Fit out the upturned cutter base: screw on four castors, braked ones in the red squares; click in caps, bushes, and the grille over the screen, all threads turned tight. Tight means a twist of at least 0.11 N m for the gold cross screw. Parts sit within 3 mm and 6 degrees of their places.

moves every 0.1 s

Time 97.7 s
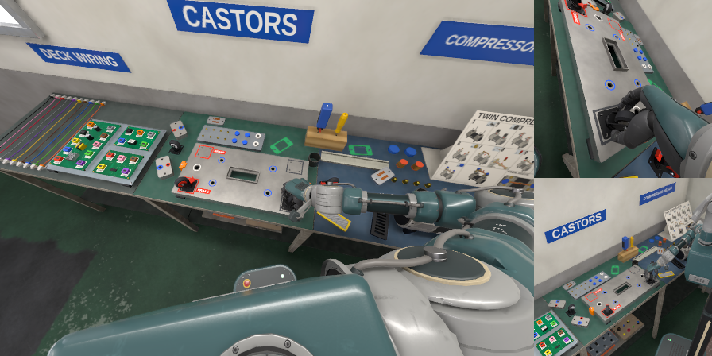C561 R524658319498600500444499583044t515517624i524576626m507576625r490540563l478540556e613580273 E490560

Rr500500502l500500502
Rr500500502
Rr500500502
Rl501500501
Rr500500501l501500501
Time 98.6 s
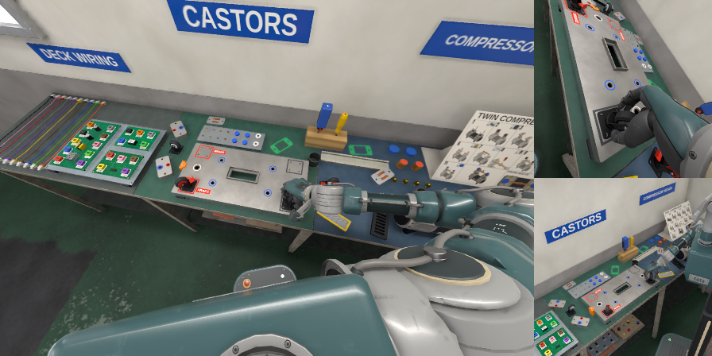C561 R524658319498600500444499583044t515517624i524576626m507576625r490540566l479539559e613580273 E490560

hold
hold
R500502498r499500501
hold
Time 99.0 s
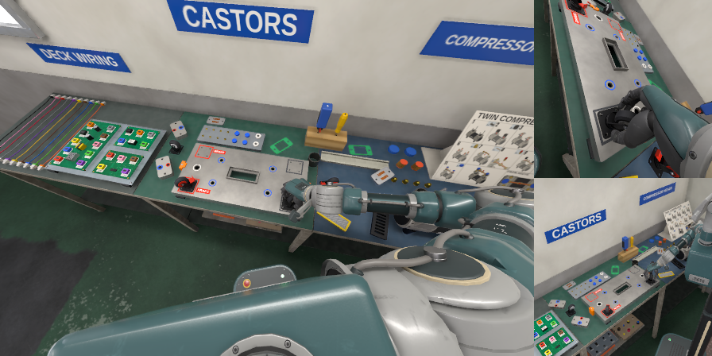C561 R524658319498600500444499583044t515517624i524576626m507576625r490540566l479540559e613580273 E490560

Rt500498500i500502499m500502500
R499499497
R498494497i500502500
R498486498
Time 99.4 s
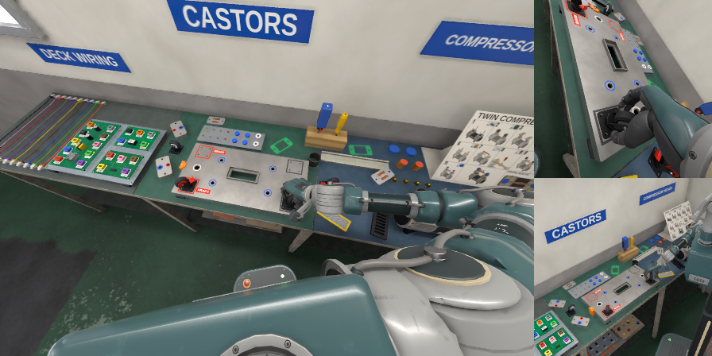C561 R523656319498600500444499583048t515516624i524578625m507578625r489540567l479540559e614579273 E490560

R500478498r501500499
R502472499500501500500
R504469500500502500500
R512473505500504500500
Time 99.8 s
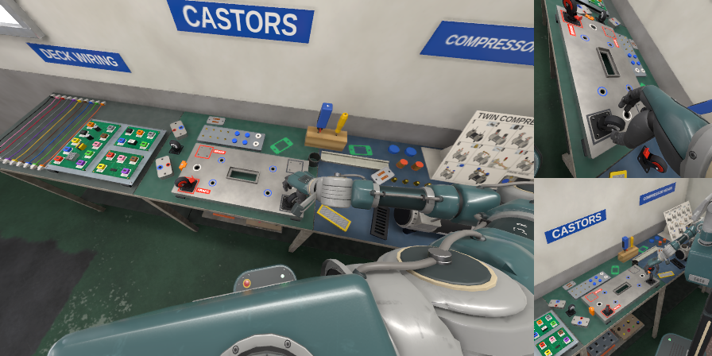C561 R525645319498600500446499584048t515515624i524578626m507578625r490540566l479540559e616573272 E490560

R521480510500506499500
R533492516500509499500
R541501521500511499500
R547510523500513499500
